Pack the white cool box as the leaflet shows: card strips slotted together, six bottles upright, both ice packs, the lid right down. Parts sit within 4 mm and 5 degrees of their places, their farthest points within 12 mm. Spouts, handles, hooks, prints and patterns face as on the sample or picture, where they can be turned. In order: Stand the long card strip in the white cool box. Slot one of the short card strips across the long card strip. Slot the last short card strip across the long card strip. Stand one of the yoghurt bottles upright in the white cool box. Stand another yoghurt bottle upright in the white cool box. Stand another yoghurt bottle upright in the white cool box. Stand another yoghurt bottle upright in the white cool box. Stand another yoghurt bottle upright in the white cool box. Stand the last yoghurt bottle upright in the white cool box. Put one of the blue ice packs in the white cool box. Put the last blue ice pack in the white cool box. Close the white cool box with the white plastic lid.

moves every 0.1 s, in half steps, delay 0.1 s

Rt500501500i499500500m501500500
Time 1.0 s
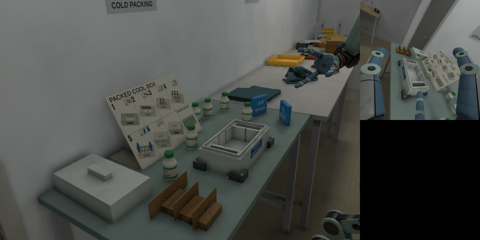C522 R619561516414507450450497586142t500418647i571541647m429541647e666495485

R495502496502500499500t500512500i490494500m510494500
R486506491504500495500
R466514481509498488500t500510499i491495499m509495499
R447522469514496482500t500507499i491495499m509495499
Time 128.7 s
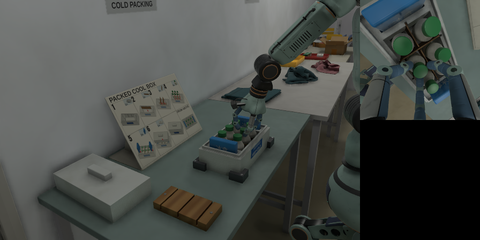C522 R554608492477596517510485598039t500472647i524514646m476514647e636493468

R500444500
R502450499
R500468500
R498484501
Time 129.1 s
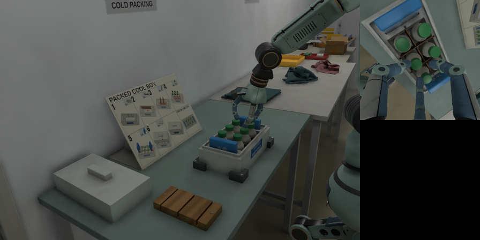C522 R554598492477596517510485598044t500470647i526515646m474515647e642492466

hold
hold
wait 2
B500503500
B500506500
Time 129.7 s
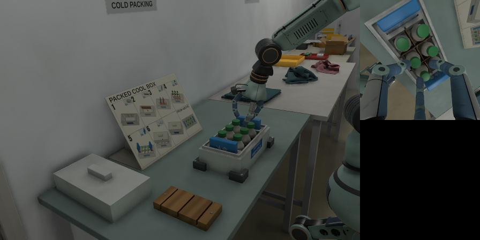C522 R554597492477596517510485598044t500470647i526515646m474515647e643492466

B500510500
B500513500
B500517500
B500520500
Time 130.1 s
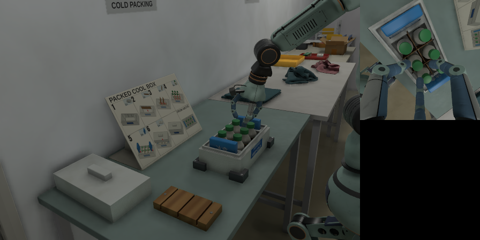C522 R552597489477596517510485598044t500470647i526515646m474515647e640492463

B500522500
B500525500
B500528500
B499530500
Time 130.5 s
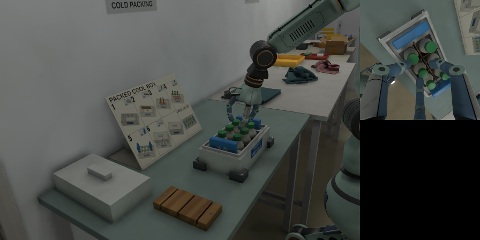C522 R547597481477596517510485598044t500470647i526515646m474515647e635492455

B499532500
B500534500
B500536500
B500537500
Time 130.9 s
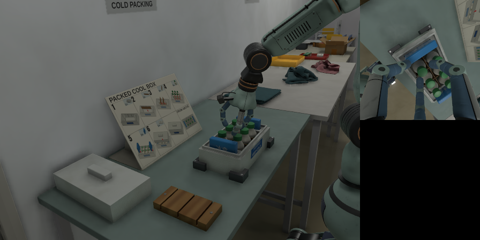C522 R539597470477596517510485598044t500470647i526515646m474515647e627492444

B500538500
B500539500
R500500500 B500539500
B500539500
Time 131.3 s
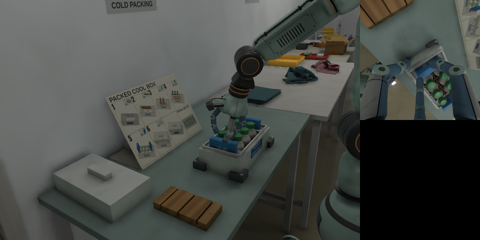C522 R530597456477596517510485598044t500470647i526515646m474515647e618492430

B500538500
B500539500
B500538500
B500536500
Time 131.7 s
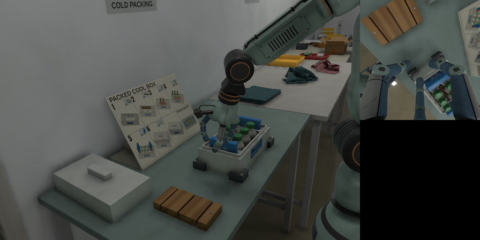C522 R520597442477596517510485598044t500470647i526515646m474515647e608492416

B500535500
B500534500
B500533500
B500530500
